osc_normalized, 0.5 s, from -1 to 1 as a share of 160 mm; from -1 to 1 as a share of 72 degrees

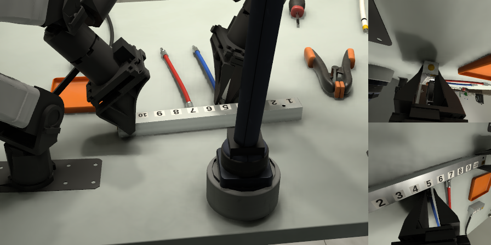R 214 6 22, -4 43 -90, -12 90 43, 18. L 163 165 17, 7 -62 -78, 99 12 0, 30. Camera -638 103 578, 82 -3 -58, -4 -100 -1

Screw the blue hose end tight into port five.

[0.005, -0.020, -0.011, 0.438, 0.043, 0.007, 0.52, 0.000, -0.001, 0.000, 0.000, 0.000, 0.000, 0.47]
